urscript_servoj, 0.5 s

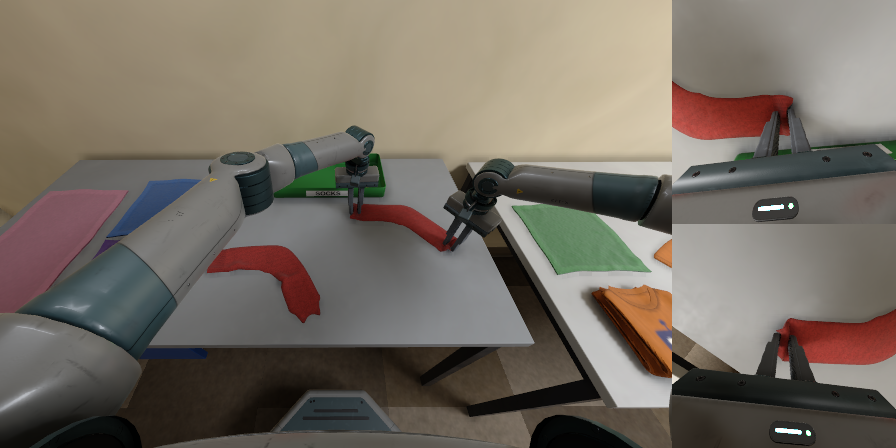R joints 84 56 -104 103 -98 71 -77, 581 -357 814, 2 2 -100, 81 58 3, 18. L joints 79 -5 -92 44 83 -80 51, 730 -69 814, 0 -3 -100, -3 100 -3, 16. Torso joints 700. Base. Head 0 49. Camera 134 -3 1422, 66 0 -75, 0 -100 0
servoj([1.4682, 0.9762, -1.8114, 1.7897, -1.7111, 1.2382, -1.3477]) # right
rq_move(219) # right
servoj([1.3723, -0.0806, -1.6026, 0.7741, 1.4572, -1.3937, 0.8931]) # left
rq_move(222) # left
set_torso([0.700])
set_base([0.000, 0.000, 0.0000])
set_head([-0.0012, 0.8505])

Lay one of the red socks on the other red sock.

servoj([1.4632, 0.9655, -1.8051, 1.7757, -1.7103, 1.2264, -1.3510]) # right
rq_move(235) # right
servoj([1.3677, -0.0901, -1.5946, 0.7575, 1.4598, -1.3867, 0.8843]) # left
rq_move(234) # left
set_base([0.000, 0.000, -0.0001])
